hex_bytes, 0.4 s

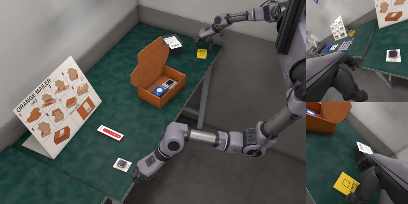R 304 1272 1740, -3 100 1, -98 -3 17, 74, tips 15 2 124, 25 91 125, 5 91 125, -11 40 66, -27 37 59. L -28 1213 784, 0 100 0, 94 0 35, 71, tips 15 -4 125, 24 -90 126, 5 -90 126, -11 -40 66, -27 -37 60. Base. Camera 2112, 0 71 70, 100 0 0

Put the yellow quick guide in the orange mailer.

7D08009D58018067C43B1800800800800800800800800800800800800800800800800800800800800800417800800800800800800800800800800800800800800800800800800
